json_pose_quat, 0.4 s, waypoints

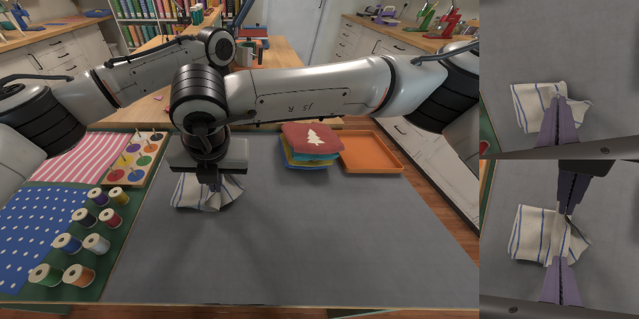R 402 57 909, 25 5 -97, 0 -100 -5, 2. L 508 58 909, -13 5 -99, 0 -100 -5, 2. Base. Head 0 46. Camera 151 0 1258, 70 0 -72, 0 -100 0
{"right": {"position": [0.402, 0.057, 0.909], "rotation": [0.024, -0.992, 0.004, -0.126], "gripper": 0.002}, "left": {"position": [0.508, 0.058, 0.909], "rotation": [0.026, -0.998, -0.003, 0.063], "gripper": 0.002}, "base": [0.000, 0.000, 0.000], "head": [-0.001, 0.798]}

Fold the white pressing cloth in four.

{"right": {"position": [0.403, 0.086, 0.896], "rotation": [0.032, -0.991, 0.006, -0.129], "gripper": 0.000}, "left": {"position": [0.508, 0.087, 0.897], "rotation": [0.032, -0.998, -0.002, 0.059], "gripper": 0.000}, "head": [-0.001, 0.800]}
